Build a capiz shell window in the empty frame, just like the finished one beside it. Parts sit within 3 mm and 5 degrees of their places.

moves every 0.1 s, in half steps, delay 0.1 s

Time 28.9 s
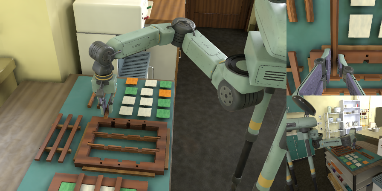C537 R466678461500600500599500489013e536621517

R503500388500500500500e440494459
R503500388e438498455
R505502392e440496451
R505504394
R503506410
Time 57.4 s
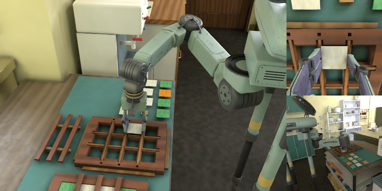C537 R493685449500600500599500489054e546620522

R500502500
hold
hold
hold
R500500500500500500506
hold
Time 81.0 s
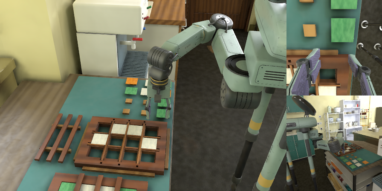C537 R517682469500600499599500489060e588624529

R525502598
R523506588
R519510574
R514512552
R508512530
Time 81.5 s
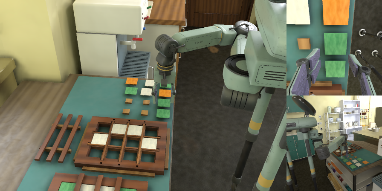C537 R523683492500600499599500489060e607629526

R502510512
R500508504
hold
hold
hold
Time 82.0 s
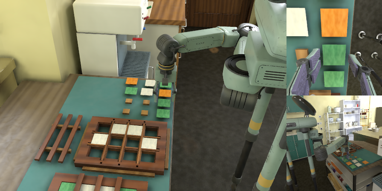C537 R524685495500600500599500489060e608630526

R500506498
R500514498
R500516498
R500516500
R500512500
R500508500
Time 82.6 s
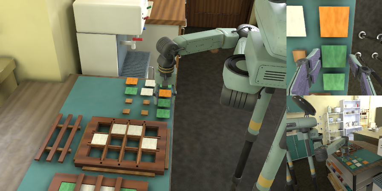C537 R524689495500600500599500489060e608632526

hold
hold
R500500500500500500492
hold
hold
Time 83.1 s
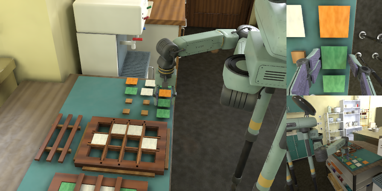C537 R524689495500600500599500489058e608632526

hold
hold
R500500500500500500497
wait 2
R500494500
R500486500
R500478500
R496474498
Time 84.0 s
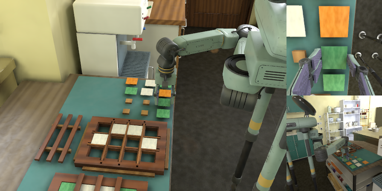C537 R524688495500600500599500489054e608631526

R486474492
R474478484
R454486468
R434494453
R418500443
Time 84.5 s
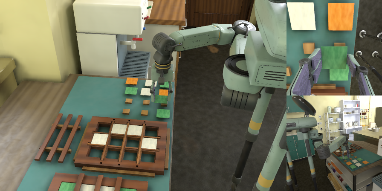C537 R516682490500600500599500489054e595626529

R411500439
R411500437
R411500437
R409500437
R407500435
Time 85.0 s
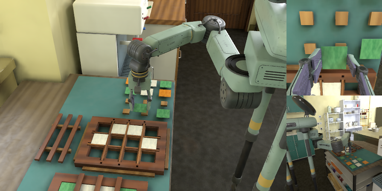C537 R493682473501600500599499489054e561623527

R411500437
R411500437
R415502441
R424506449
R442508461
